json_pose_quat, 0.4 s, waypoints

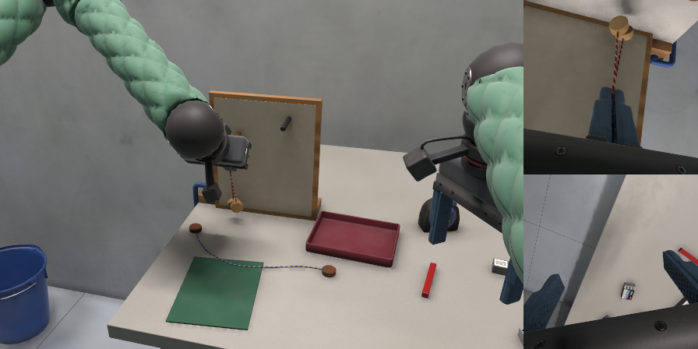R 807 -155 203, 0 0 -100, 0 100 0, 110. L 664 318 141, 45 62 -64, -81 59 0, 2. Camera 404 -519 565, 32 83 -45, 93 -37 -1
{"right": {"position": [0.807, -0.155, 0.203], "rotation": [0.001, 0.000, -1.000, 0.001], "gripper": 0.110}, "left": {"position": [0.664, 0.318, 0.141], "rotation": [0.377, -0.411, 0.808, 0.192], "gripper": 0.002}}

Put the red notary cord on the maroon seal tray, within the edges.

{"left": {"position": [0.640, 0.285, 0.160], "rotation": [0.351, -0.416, 0.820, 0.179], "gripper": 0.001}}
